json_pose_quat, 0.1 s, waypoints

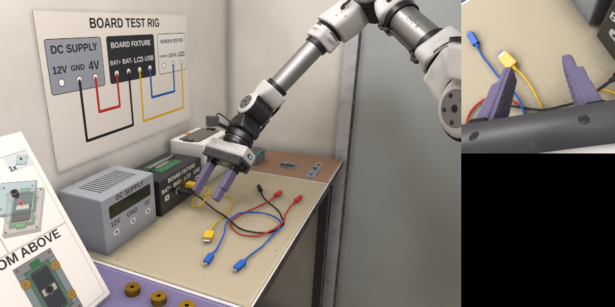R 711 137 74, 7 71 -71, 100 -10 0, 54. Base. Camera 174 731 430, 59 -74 -32, -78 -62 0
{"arm": {"position": [0.711, 0.137, 0.074], "rotation": [0.259, -0.684, -0.621, -0.283], "gripper": 0.054}, "base": [0.000, 0.000, 0.000]}

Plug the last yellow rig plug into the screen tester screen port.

{"arm": {"position": [0.696, 0.149, 0.070], "rotation": [0.292, -0.601, -0.701, -0.249]}, "base": [0.000, -0.001, 0.000]}
